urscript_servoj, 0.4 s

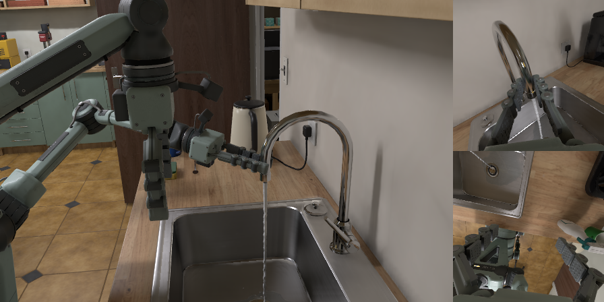R joints 156 15 -142 50 -29 115 -161, 518 -201 1245, 0 0 -100, 0 -100 0, 116. L joints 133 47 -116 103 -119 26 -120, 713 102 1154, 87 -45 -22, -46 -89 0, 22. Torso joints 265. Camera 571 -710 1502, 7 93 -36, 100 -9 -4
servoj([2.7212, 0.2555, -2.4742, 0.8784, -0.4993, 2.0115, -2.8029]) # right
rq_move(0) # right
servoj([2.3294, 0.8212, -2.0299, 1.8002, -2.0712, 0.4549, -2.0933]) # left
rq_move(206) # left
set_torso([0.265])

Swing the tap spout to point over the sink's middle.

servoj([2.3295, 0.8220, -2.0321, 1.7961, -2.0652, 0.4541, -2.0996]) # left
rq_move(166) # left
